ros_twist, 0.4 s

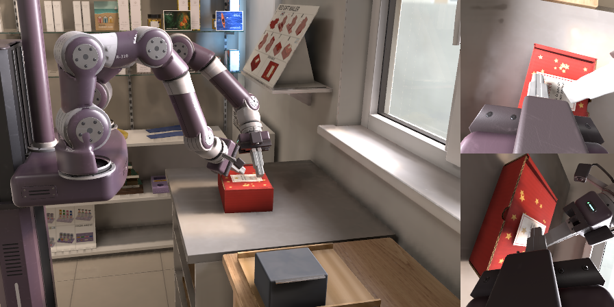R 475 18 104, 61 50 -61, 46 39 79, 0. L 537 13 92, 5 -62 -78, -100 0 -6, 0. Base. Camera 167 -1300 598, 20 93 -31, 98 -21 1

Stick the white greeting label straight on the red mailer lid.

right_twist: {linear: {x: 0.033, y: -0.004, z: -0.047}, angular: {x: 0.00, y: 0.00, z: 0.01}}
right_gripper: {position: 0.000}
left_twist: {linear: {x: 0.001, y: 0.000, z: -0.001}, angular: {x: 0.00, y: 0.00, z: 0.00}}
left_gripper: {position: 0.000}
cmd_vel: {linear: {x: 0.000, y: 0.000}, angular: {z: 0.000}}
